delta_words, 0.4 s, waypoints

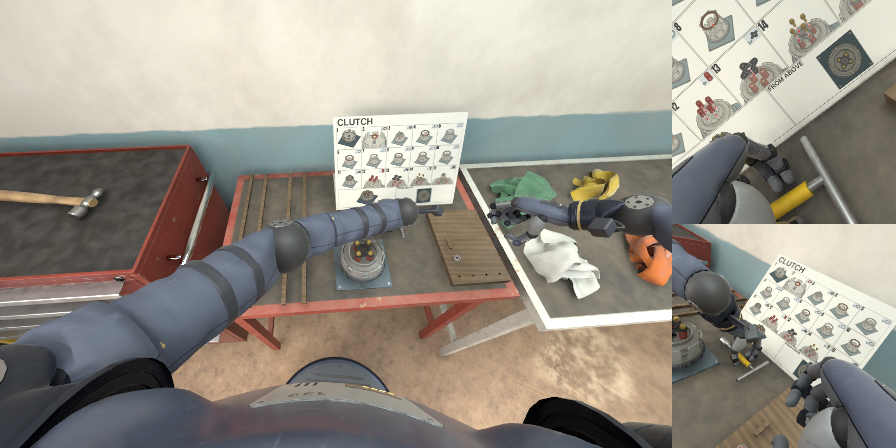R 398 497 332, -36 93 -5, -48 -14 87, 17, tips 17 25 106, 17 70 108, 6 43 74, -10 41 66, -21 39 60. L 170 660 471, 0 100 0, 8 0 -100, 32, tips 15 -23 124, 24 -70 125, 6 -70 125, -10 -40 66, -21 -39 60. Base. Camera 1475, 0 82 58, 100 0 0

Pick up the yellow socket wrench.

R right 0 open 1i500500500m500500500r500500499l500500500 L right 0 close 16t500492500i500508500m500508500r500500500l500500500 B500500500
